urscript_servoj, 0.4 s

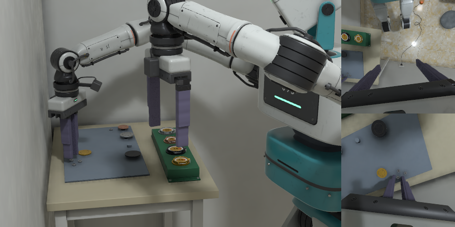R joints -62 134 43 66 -61 77 -128, 547 -431 833, 0 0 -100, 70 72 0, 19. L joints 117 6 -88 73 -65 102 -109, 440 -16 1013, 0 0 -100, 0 100 0, 128. Torso joints 234. Base. Camera 902 1015 1414, -39 -87 -31, -91 42 -1
servoj([-1.0740, 2.3350, 0.7544, 1.1492, -1.0698, 1.3362, -2.2274]) # right
rq_move(216) # right
servoj([2.0438, 0.1029, -1.5298, 1.2771, -1.1385, 1.7825, -1.9091]) # left
rq_move(0) # left
set_torso([0.234])
set_base([0.000, 0.000, 0.0000])

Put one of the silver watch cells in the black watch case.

servoj([-1.0946, 2.3333, 0.7482, 1.1547, -1.0719, 1.3077, -2.2254]) # right
set_base([0.000, 0.000, -0.0004])
